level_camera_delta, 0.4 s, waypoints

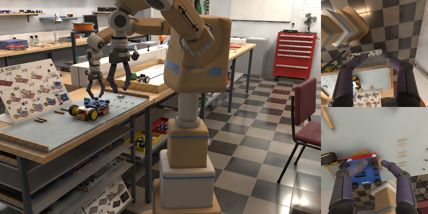R -356 495 1658, 0 100 0, 68 0 73, 31, tips 0 -24 146, 0 24 147. L -141 287 1070, 0 100 1, -57 0 -82, 31, tips 0 24 146, 0 -23 147. Base. Camera 588, 0 32 95, 100 -2 0

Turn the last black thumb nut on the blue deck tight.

R500500499500396500501t500500500i500500500 L500500499500500500501t500500500i500500500 B501500500
